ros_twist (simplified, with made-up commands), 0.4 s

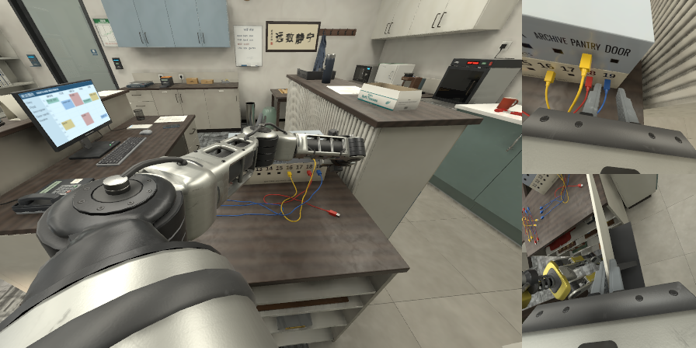R 452 -324 329, 4 58 -81, 77 -54 -35, 4. L 652 416 126, 40 60 -70, 83 -56 -1, 28. Base. Head 55 35. Camera 91 71 503, 47 67 -57, 82 -57 0

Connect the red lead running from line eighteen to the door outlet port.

right_twist: {linear: {x: 0.000, y: 0.000, z: 0.000}, angular: {x: 0.00, y: 0.00, z: 0.00}}
right_gripper: {position: 0.000}
left_twist: {linear: {x: -0.046, y: -0.070, z: 0.067}, angular: {x: -0.05, y: 0.03, z: -1.14}}
left_gripper: {position: 0.028}
cmd_vel: {linear: {x: 0.000, y: 0.000}, angular: {z: 0.000}}
head: {pan: 0.00, tilt: 0.00}
